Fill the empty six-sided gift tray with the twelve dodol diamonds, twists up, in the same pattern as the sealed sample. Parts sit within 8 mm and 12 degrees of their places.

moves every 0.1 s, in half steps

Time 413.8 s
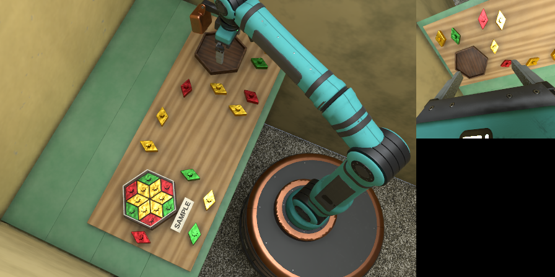C570 R520787432500600500454500411110

R501498498500500500460
R493498493500498500460
R480500483500494500460
R454504467500488500460
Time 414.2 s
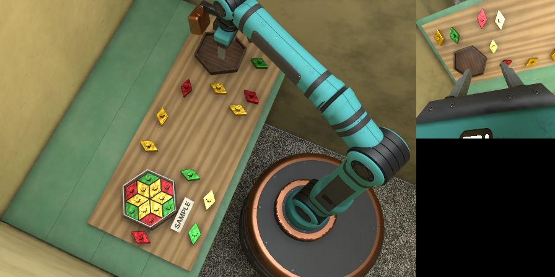C570 R518787431500600500455500411056

R432506451500482500464
R409508437500478500500
R399510428500474500500
R392512424500472500500
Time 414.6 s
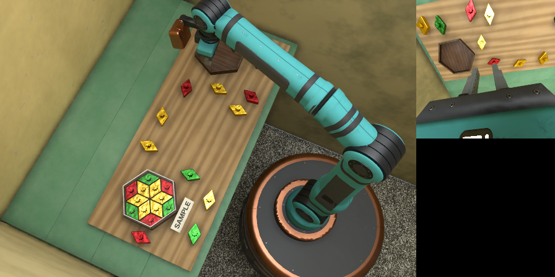C570 R503789421501600500467500406030

R390512423499472502500
R390512423499472502500
R390512423499472502500
R395512426499474502500
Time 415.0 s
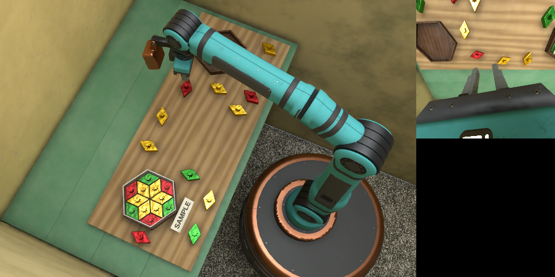C570 R487791411501600500480500402030

R404510431499476502500
R418510443499480502500
R436506456499484502500
R458506469499490502500
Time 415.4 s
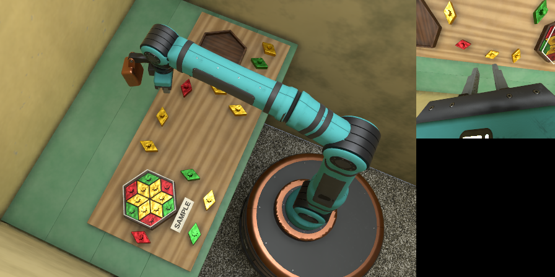C570 R473793401500600500493500400030

R479506485
R493504493
hold
hold
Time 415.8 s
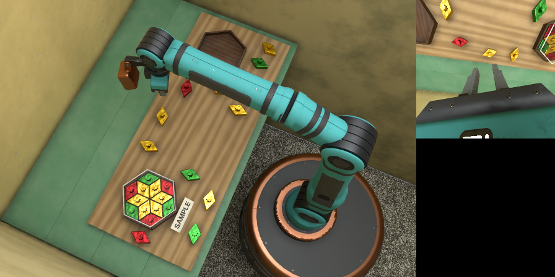C570 R470794399500600500495500400030

R503500499
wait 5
R503496499
R504496498
hold
hold
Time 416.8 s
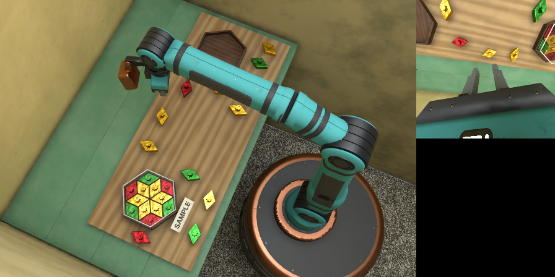C570 R470794399500600500495500400030

hold
hold
R499512497
R496530495
R491560492
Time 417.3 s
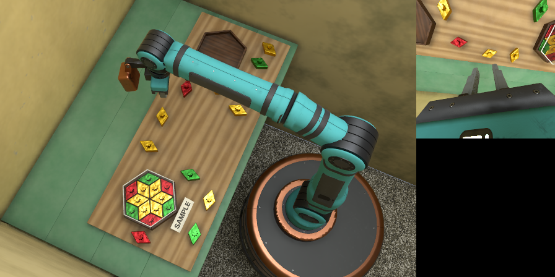C570 R470796399500600500495500400030

R486584489
R484604488
R482614487
R484610488
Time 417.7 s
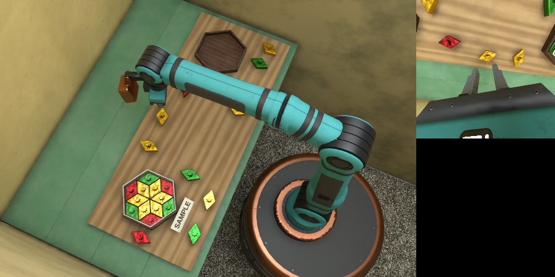C570 R467814397500600500495500400030

R487600490
R493580493
R496560495
R499538497
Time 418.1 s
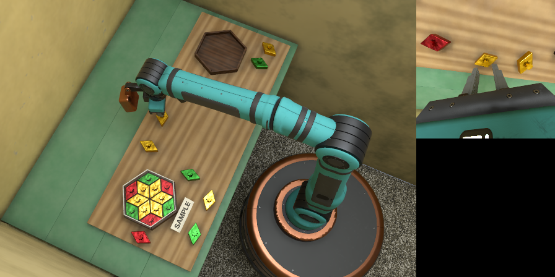C570 R465827396500600500495500400030

R499522497
R501512498
hold
hold
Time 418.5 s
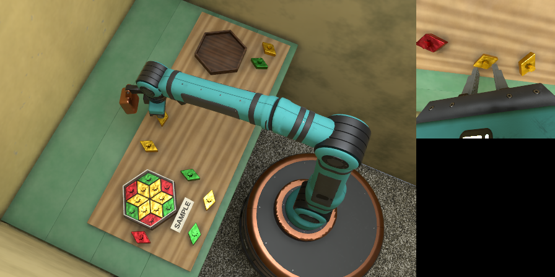C570 R465830395500600500495500400030

hold
hold
R502508501500498500500
R502520501500496500500
R502534501500494500500
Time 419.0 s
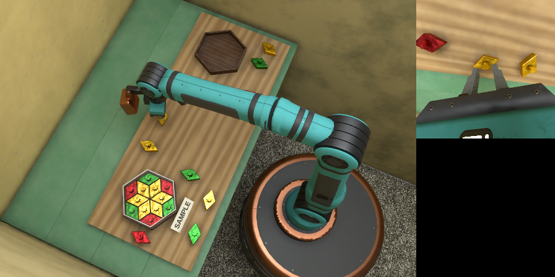C570 R465832396500600500496500400030

R500540500500492500500
R501536498
R501528498
R503514499
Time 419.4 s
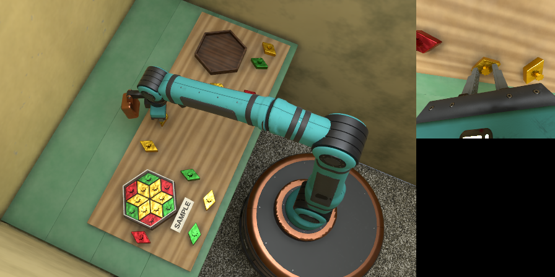C570 R464838396500600500499500400030

hold
hold
R501498498500500500481
hold
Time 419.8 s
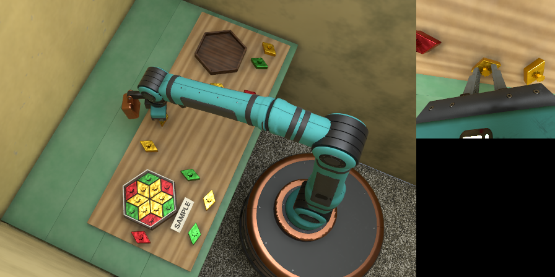C570 R465838396500600500499500400016

hold
R502498501500500500496
hold
hold
R503498499502500501507
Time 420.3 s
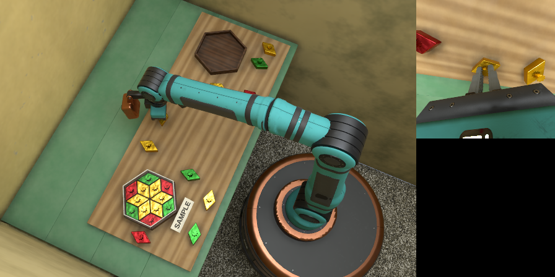C570 R465838396500600500499500400013

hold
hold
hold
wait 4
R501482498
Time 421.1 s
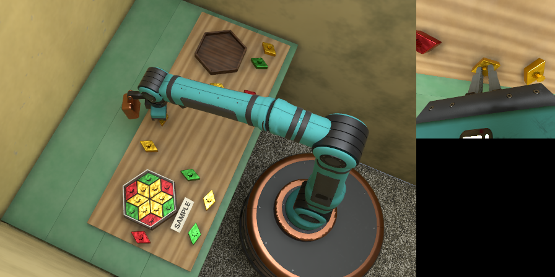C570 R465838396500600500499500400013

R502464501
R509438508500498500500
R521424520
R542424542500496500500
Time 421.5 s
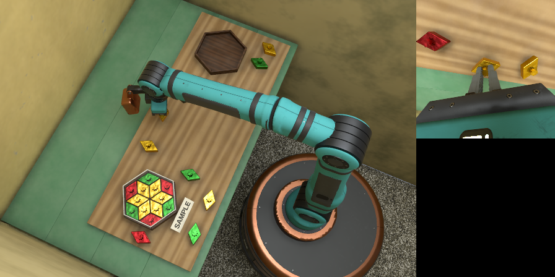C570 R466829397500600500500500400013

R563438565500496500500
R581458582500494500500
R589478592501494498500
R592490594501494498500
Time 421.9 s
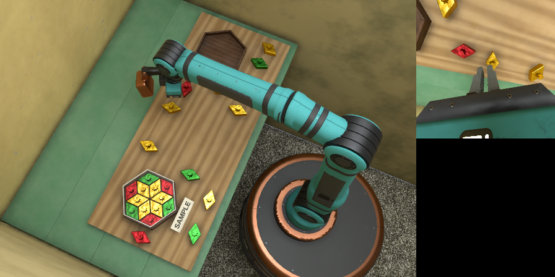C570 R479823411500600500503500400010

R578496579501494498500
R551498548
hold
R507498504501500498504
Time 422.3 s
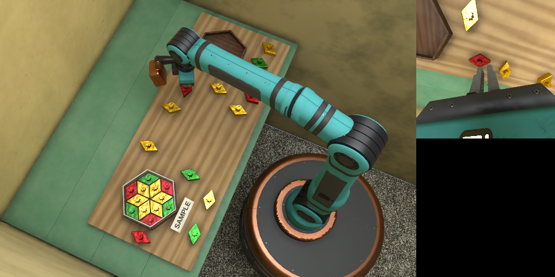C570 R487823419500600500506500400011

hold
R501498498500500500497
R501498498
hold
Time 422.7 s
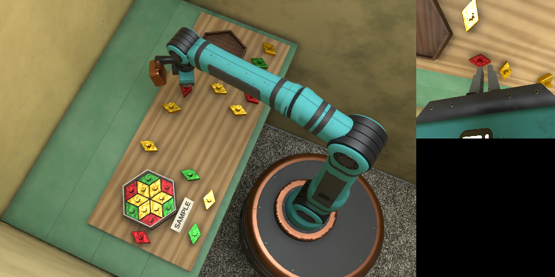C570 R487823419500600500505500400011

R501496498500500500519
R499488494
R493478489
R475474473
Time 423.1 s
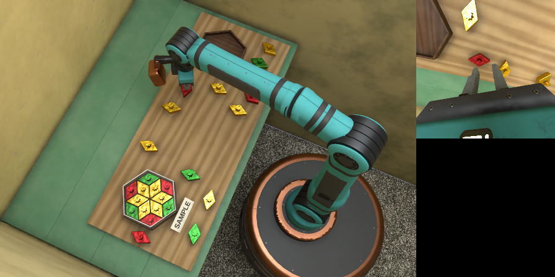C570 R486821418500600500505500400030

R457480455
R443488439
R439494435
R447496441
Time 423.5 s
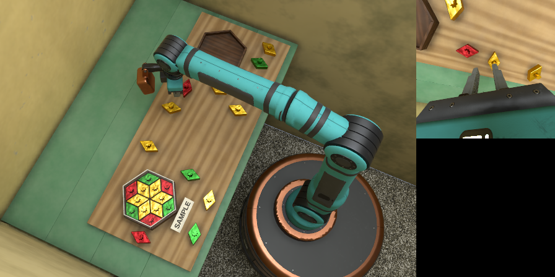C570 R477819409500600500505500400030

R457498452
R474498470
R486500484
R497500493
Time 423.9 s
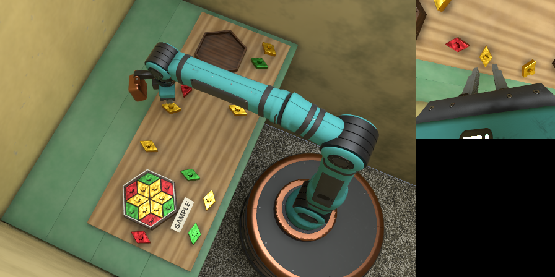C570 R472819404500600500505500400030

hold
hold
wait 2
R501502498500484500500
R501506498500468500500
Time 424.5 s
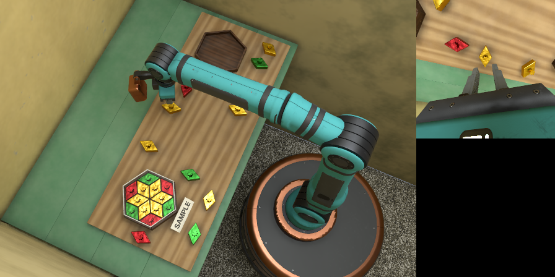C570 R472819404500600500507500400030

R501510498500454500500
R503512499500450500500
R503512499500450500500
R502512501500450500500
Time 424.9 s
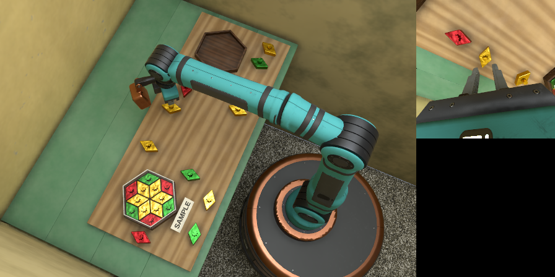C570 R472822404500600500533500406030

R500510500499450502500
R500510500499450502500
R501510498500450500500
R503510499500450500500
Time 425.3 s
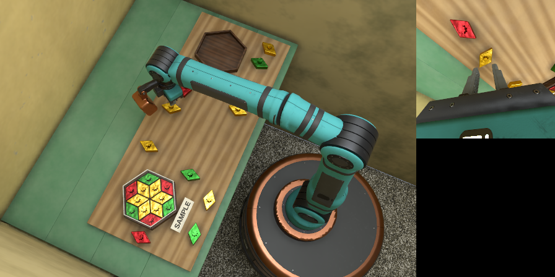C570 R472824404500600500559500419030

R503512499500450500500
R503512499500450500500
R501512498500450500500
R501510498500450500500
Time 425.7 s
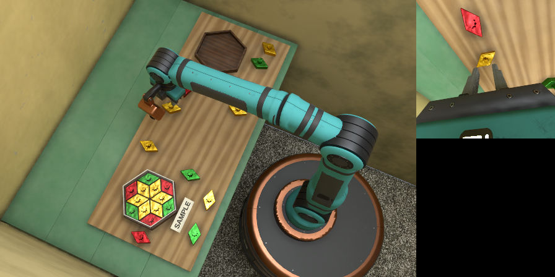C570 R472826404500600500579500439030

R501510498500450500500
R503510499500450500500
R503512499500450500500
R503512499500452500500
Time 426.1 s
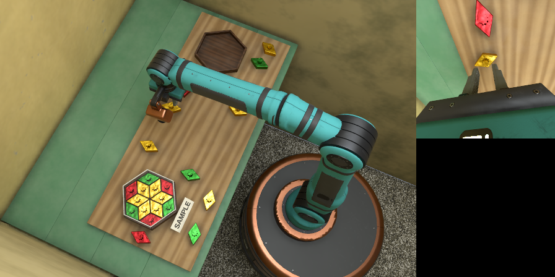C570 R472828404500600500592500461030

R501510498500466500500
R501510498
hold
R502504501500498500500
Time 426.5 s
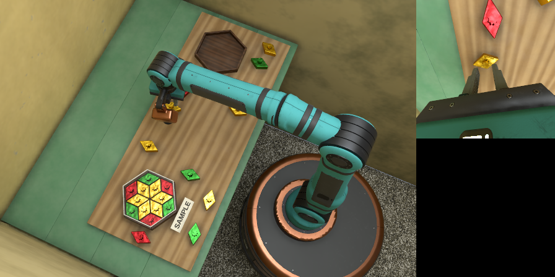C570 R472830404500600500598500479030

hold
hold
R501498498
hold
hold
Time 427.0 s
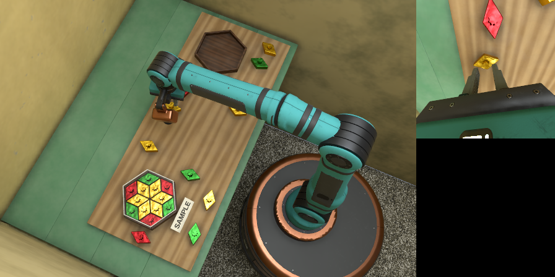C570 R472831404500600500598500479030

R503508499
R503518499
R503532499
R503536499
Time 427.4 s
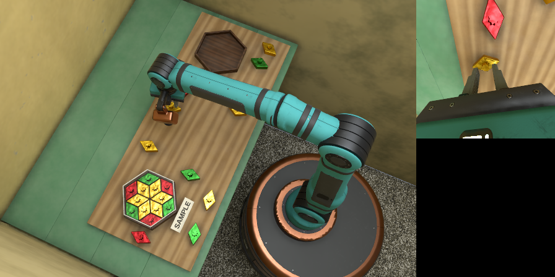C570 R472834404500600500598500479030

R503534499
R501526498
R501514498
hold
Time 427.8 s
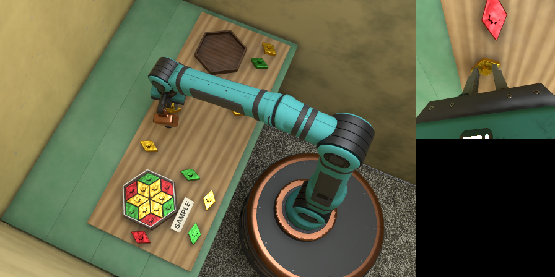C570 R472839404500600500598500479030

hold
R502498501502500501481
hold
hold
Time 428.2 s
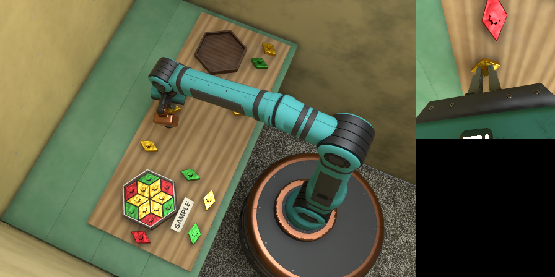C570 R472839404500600501598500479013

hold
hold
R501498498500500500497
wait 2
R501480498
R504460500
R513434510499508502500
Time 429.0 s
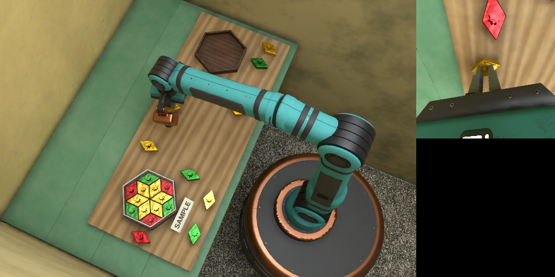C570 R472835404500600501598500479013

R526420523500518500500
R539428540500530500500
R552444553500540500500
R561466561500546500500
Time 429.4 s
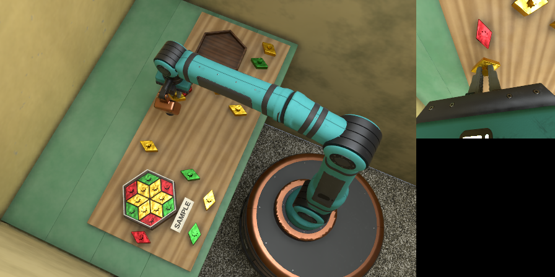C570 R479825411500600500593500463013

R563478565500548500500
R566488564500548500500
R563494565500548500500
R566498564500548500500
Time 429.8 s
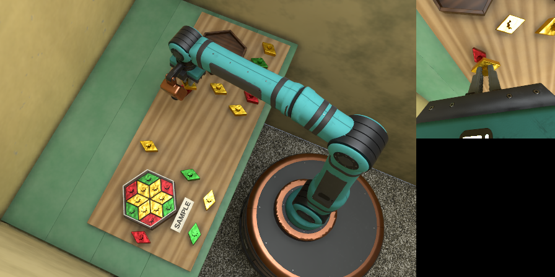C570 R489823421499600500579500439013

R565498566501548498500
R566498564501550498500
R565498563501550498500
R565498563500550500500
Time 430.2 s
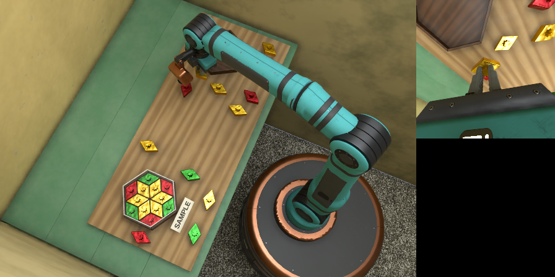C570 R500823432500600499559500419013

R563498565502548501500
R563498565502548501500
R565500563501548498500
R565508563501548498500
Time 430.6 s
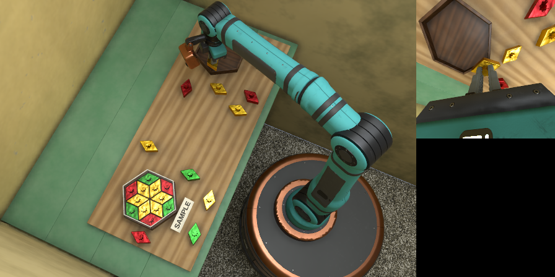C570 R510823443499600499534500406013

R561516561501546498500
R548526548500536500500
R532532532500524500500
R517530515
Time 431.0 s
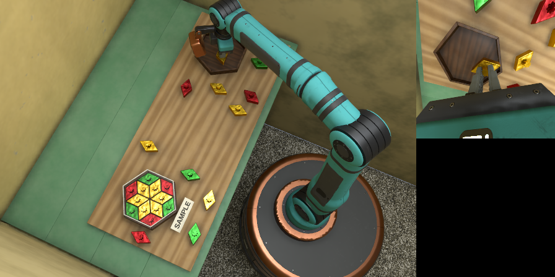C570 R517828451499600499515499401013

R509522505503506499500
R503512499
hold
hold
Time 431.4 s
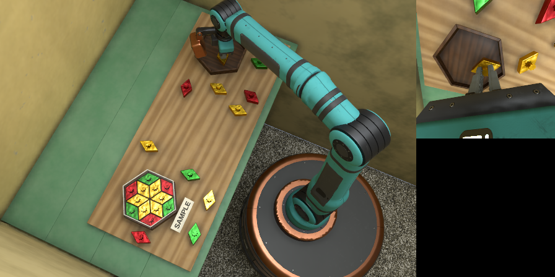C570 R518830451500600500513500401013

R501500498
hold
hold
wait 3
R500496496
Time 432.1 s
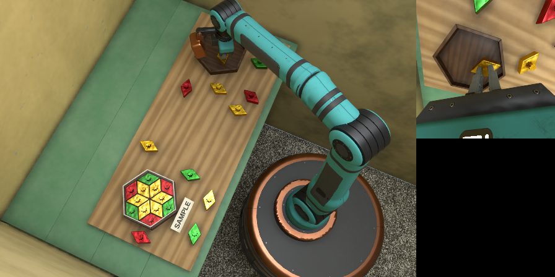C570 R518831452500600500513500401013

hold
hold
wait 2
R499500497
R500504496
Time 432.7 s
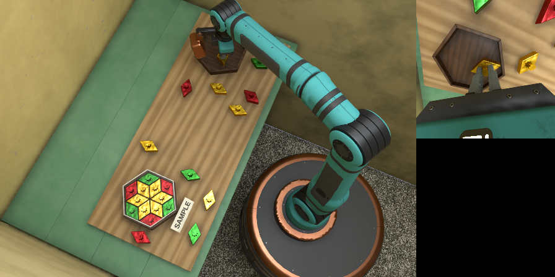C570 R518831451500600500513500401013

R500508496
R500510496
R499512497
R501512498
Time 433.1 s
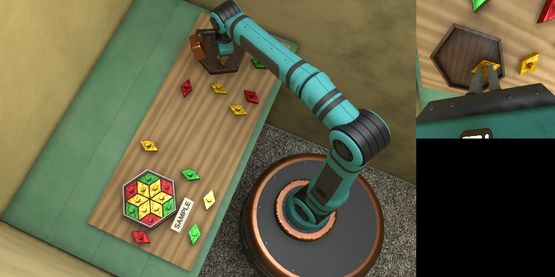C570 R518833451500600500513500401013

R501512498
R501512498
R501512498
R501512498
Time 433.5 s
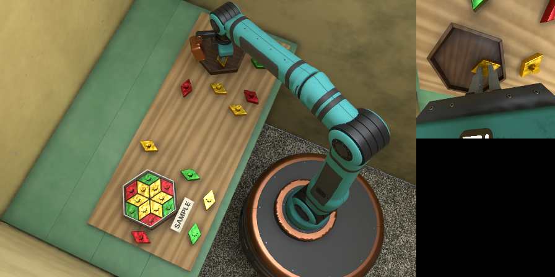C570 R518835451500600500513500401013

R502510497500500500517
hold
hold
hold
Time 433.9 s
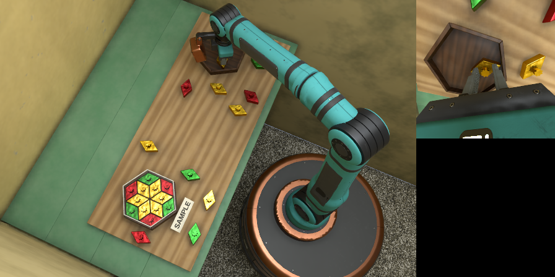C570 R518837451500600500513500401030

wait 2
R501480498
R503462495500496500500
R515448479500488500500
R528448458500478500500
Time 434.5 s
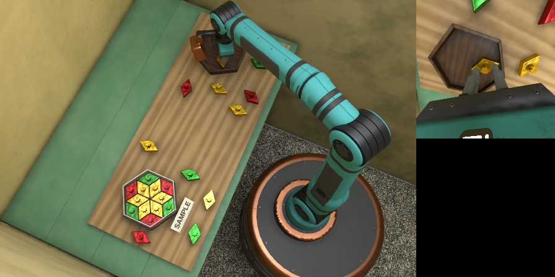C570 R518834451500600500514500401030

R543460437500468500500
R554474423500460500500
R561488416500454500500
R562494414500454500500
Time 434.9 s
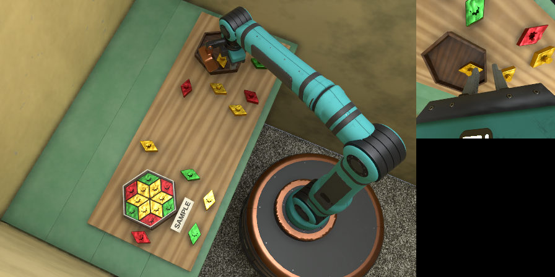C570 R526828439500600500535500407030

R563496412500452500500
R562498414500454500500
R562500414500454500500
R559504419498456499500
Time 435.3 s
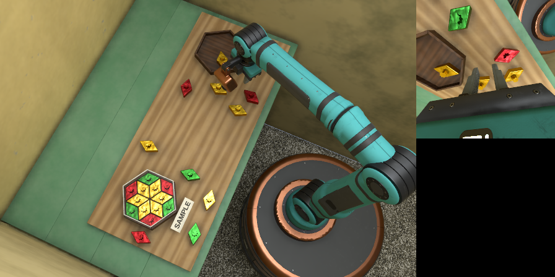C570 R536828425499600501559501419030

R549508432498464499500
R539510449498472499500
R524510468
R513510482500492500500
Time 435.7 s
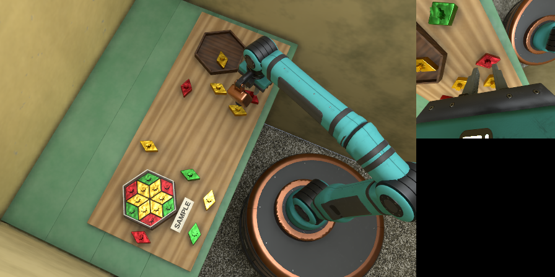C570 R543829416500600500573500431030

hold
hold
R501500498
hold
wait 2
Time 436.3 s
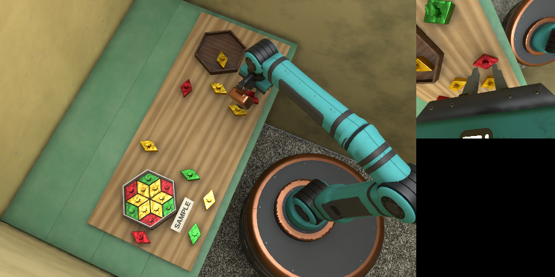C570 R543830415500600500573500432030

R501508498
R501518498500502500500
R501532498500504500500
R500536500500506500500
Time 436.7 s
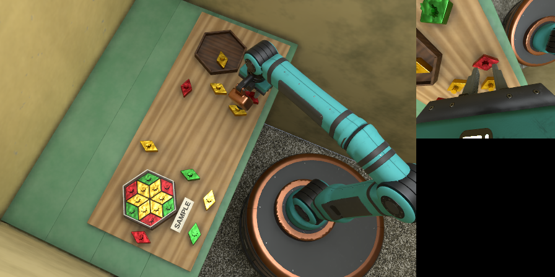C570 R543833415500600500573500431030

R500534500
R501526498
R501516498500502500500
hold
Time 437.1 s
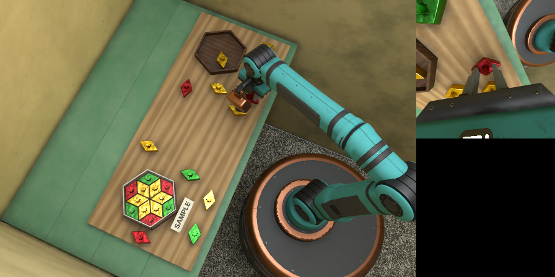C570 R543838415500600500571500430030

hold
R501498498500500500481
hold
hold
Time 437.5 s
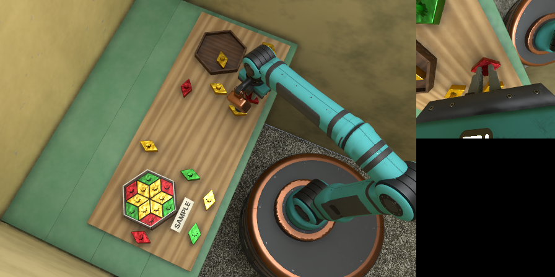C570 R543839415500600500571500430013

hold
hold
R501498498500500500497
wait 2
R501480498
R500462500
R493438507502498501500
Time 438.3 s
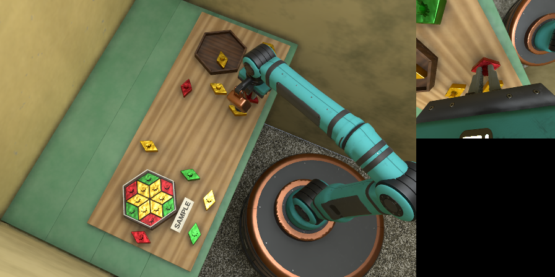C570 R543837415500600500571500430013

R480424518502492501500
R457428539500484500500
R433440560500476500500
R415462577498472499500
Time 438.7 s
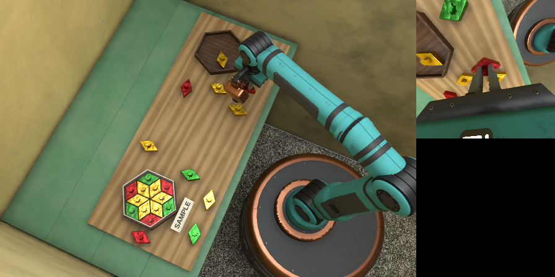C570 R537825420500600500576500435013

R405480585500468500500
R402492588500466500500
R403500586502466501500
R411508579502470501500
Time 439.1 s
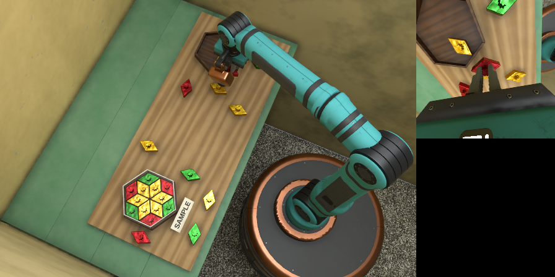C570 R522823435500600500587500450013

R423518568502474501500
R444526550500480500500
R465532530
R484528514
